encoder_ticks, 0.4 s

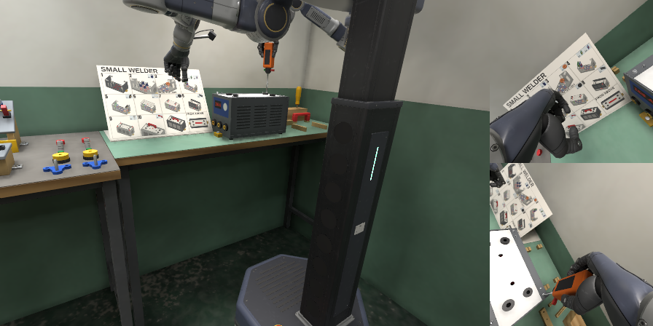R joints 43 95 -61 100 79 -88 27, 499 -127 1167, 2 -7 -100, 88 47 -1, 36, tips 13 21 124, 21 71 125, 4 72 126, -13 73 122, -28 69 109. L joints 79 96 -89 114 71 -59 43, 467 305 1037, 0 0 -100, -100 -1 0, 16, tips 17 -25 106, 17 -69 107, 7 -43 74, -10 -41 66, -21 -39 60. Torso joints 605. Base. Camera -550 689 1104, 78 -53 -34, -55 -83 5
2533,3128,1356,3190,2947,1050,2355,36,13,21,124,21,71,125,4,72,126,-13,73,122,-28,69,109,2949,3141,1032,3348,2861,1378,2532,16,17,-25,106,17,-69,107,7,-43,74,-10,-41,66,-21,-39,60,605,0,0,2048

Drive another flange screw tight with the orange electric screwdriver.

2532,3124,1350,3191,2943,1052,2354,21,14,54,113,21,53,120,4,62,122,-12,67,120,-28,69,109,2947,3141,1032,3346,2862,1378,2532,16,17,-25,106,17,-69,107,7,-43,74,-10,-41,65,-21,-39,60,605,0,0,2048
